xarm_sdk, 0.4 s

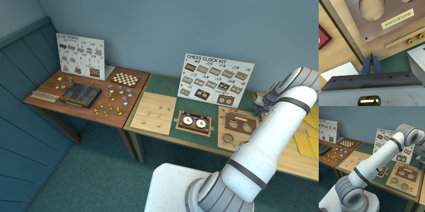R 626 -342 28, -1 0 -100, 43 90 0, 9. Base. Camera -2 165 764, 60 13 -79, 21 -98 0
arm.set_servo_cartesian([626.1, -341.5, 27.9, 180.0, -0.4, 154.4])
arm.set_gripper_position(68)
base.move(0.0, 0.0, 0.0)

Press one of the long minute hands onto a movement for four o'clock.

arm.set_servo_cartesian([611.2, -300.5, 85.8, 179.9, -0.2, 168.7])
arm.set_gripper_position(4)
